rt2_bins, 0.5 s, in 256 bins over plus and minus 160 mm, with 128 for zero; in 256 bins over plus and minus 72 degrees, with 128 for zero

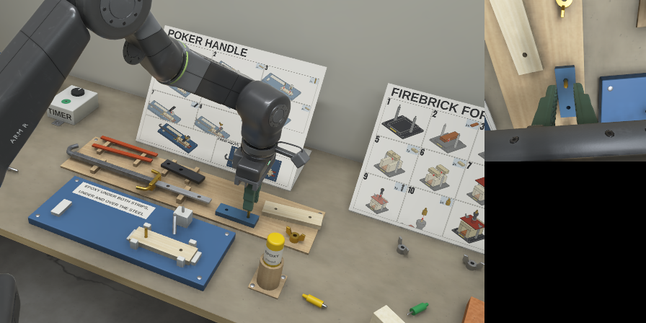R 299 -574 64, 0 1 -100, -82 57 0, 20. Base. Camera -494 -298 772, 77 -24 -59, -23 -97 10

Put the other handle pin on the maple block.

0 127 129 112 128 128 128 208 128 128 128
